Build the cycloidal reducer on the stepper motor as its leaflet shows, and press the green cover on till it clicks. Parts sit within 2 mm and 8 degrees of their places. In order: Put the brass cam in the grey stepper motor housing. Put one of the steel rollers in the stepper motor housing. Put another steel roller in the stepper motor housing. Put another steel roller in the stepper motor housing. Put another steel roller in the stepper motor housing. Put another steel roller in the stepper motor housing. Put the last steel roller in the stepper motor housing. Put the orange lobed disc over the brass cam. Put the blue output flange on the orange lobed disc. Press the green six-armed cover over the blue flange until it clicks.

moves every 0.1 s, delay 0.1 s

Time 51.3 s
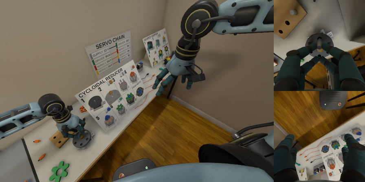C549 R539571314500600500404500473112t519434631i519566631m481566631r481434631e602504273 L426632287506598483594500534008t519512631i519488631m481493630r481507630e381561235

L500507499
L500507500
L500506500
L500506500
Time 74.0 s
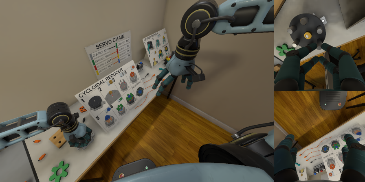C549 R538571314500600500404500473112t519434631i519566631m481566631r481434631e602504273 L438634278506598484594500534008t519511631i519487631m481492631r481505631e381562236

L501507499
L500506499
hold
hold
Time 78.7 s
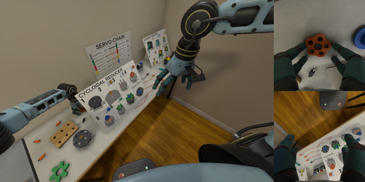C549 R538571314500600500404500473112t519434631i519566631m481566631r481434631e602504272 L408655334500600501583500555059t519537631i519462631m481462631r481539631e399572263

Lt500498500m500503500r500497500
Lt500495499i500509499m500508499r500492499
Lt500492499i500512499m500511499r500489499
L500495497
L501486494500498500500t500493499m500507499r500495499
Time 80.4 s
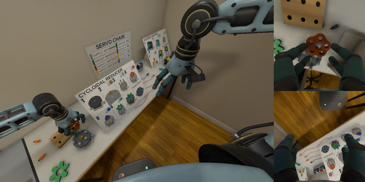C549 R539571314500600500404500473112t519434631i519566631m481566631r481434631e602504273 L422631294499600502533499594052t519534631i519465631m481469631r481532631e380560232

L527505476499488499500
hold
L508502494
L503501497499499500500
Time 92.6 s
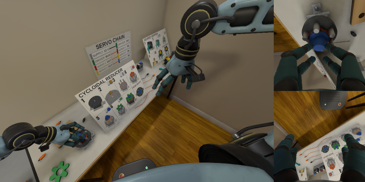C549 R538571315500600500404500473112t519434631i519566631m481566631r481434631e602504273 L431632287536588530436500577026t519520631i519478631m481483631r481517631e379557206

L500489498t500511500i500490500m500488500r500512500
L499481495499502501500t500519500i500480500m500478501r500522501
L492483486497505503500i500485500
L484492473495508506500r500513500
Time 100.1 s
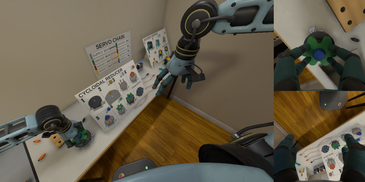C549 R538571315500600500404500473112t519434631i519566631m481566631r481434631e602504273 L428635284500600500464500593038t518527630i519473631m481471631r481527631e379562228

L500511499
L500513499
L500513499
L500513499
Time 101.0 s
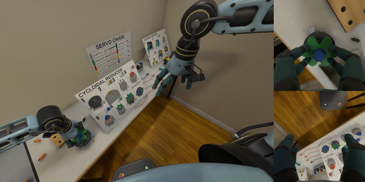C549 R538571315500600500404500473112t519434631i519566631m481566631r481434631e601504274 L427636285500600500464500593037t517527630i519474630m481472630r481527630e379563229

L500499499
L500497499
L500496499
hold
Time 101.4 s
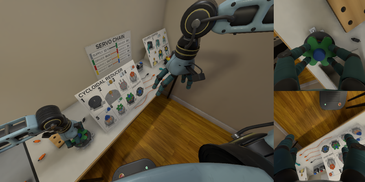C549 R538570315500600500404500473112t519434631i519566631m481566631r481434631e602504273 L428635284500600499464501593037t517527630i519473630m481472630r481527630e379562228

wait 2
L501498499t501480494i500531488m500532488r500469488
L501499499t500493498i500511497m500511497r500489497
Lt500501500i500499500m500499500r500501500
L500498499t500503500i500497500m500497500r500503500
L500489499t500504500i500496500m500496500r500504500
L500478499t501510500i500489500m500490500r500510500
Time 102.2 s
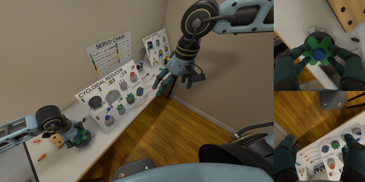C549 R539570314500600500404500473112t519434631i519566631m481566631r481434631e602504273 L428635284500600500464500593043t517529630i519471631m481469631r481529631e379562228

L501462499t501510500i500489500r500510500
L501450499t501506500i500493500m500495500r500507500
L501441500t501501500i500498500
L500439499t501500501
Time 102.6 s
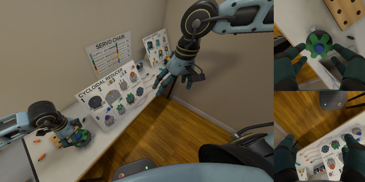C549 R538570314500600500404500473112t519434631i519566631m481566631r481434631e602504273 L428628284500600500464500593061t518539630i519461631m481461631r481538631e379560226

L500445499t500500501
L500456499
L500471499
hold
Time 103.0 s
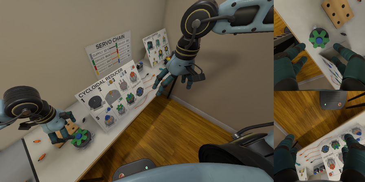C549 R538571314500600500404500473112t519434631i519566631m481566631r481434631e602504273 L428608284500600500464500593063t518539631i519461631m481461631r481539631e378555226

hold
L501498499
hold
hold
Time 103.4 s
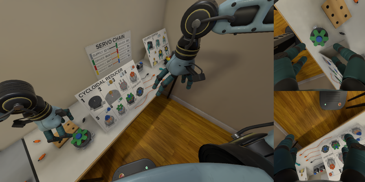C549 R538570314500600500404500473112t519434631i519566631m481566631r481434631e602504273 L428604284500600500464500593062t518539631i519461631m481461631r481539631e378554226

hold
hold
hold
hold
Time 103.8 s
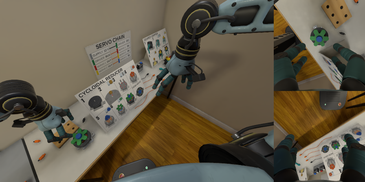C549 R538570314500600500404500473112t519434631i519566631m481566631r481434631e602504273 L428604284500600500464500593062t518539631i519461631m481461631r481539631e379554226

hold
hold
hold
hold
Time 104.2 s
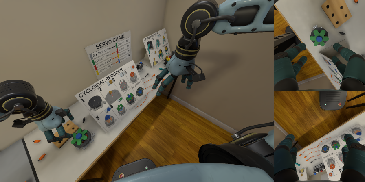C549 R538570314500600500404500473112t519434631i519566631m481566631r481434631e602504273 L428605284500600500464500593062t518539631i519461631m481461631r481539631e379554226

done
